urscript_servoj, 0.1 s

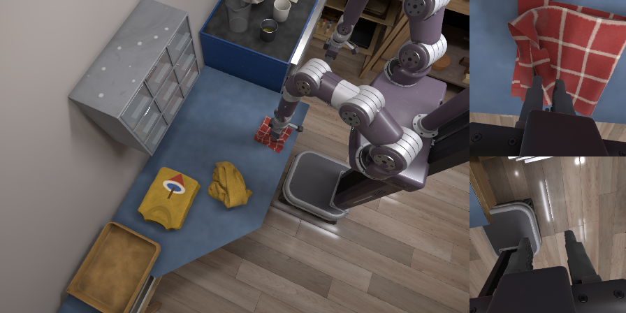R joints 30 36 33 111 -27 0 -3, 314 -336 923, 1 0 -100, 0 -100 0, 44. L joints -18 68 16 93 -4 3 17, 399 76 809, -1 1 -100, -9 -100 -1, 16. Torso joints 839. Base. Camera 369 620 1957, 14 -30 -94, -91 -42 0
servoj([0.5252, 0.6239, 0.5695, 1.9411, -0.4686, -0.0032, -0.0544]) # right
rq_move(136) # right
servoj([-0.3225, 1.1930, 0.2831, 1.6161, -0.0689, 0.0552, 0.3050]) # left
rq_move(212) # left
set_torso([0.839])
set_base([0.000, 0.000, 0.0000])

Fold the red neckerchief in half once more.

servoj([-0.3662, 1.1946, 0.2944, 1.6135, -0.0694, 0.0452, 0.3492]) # left
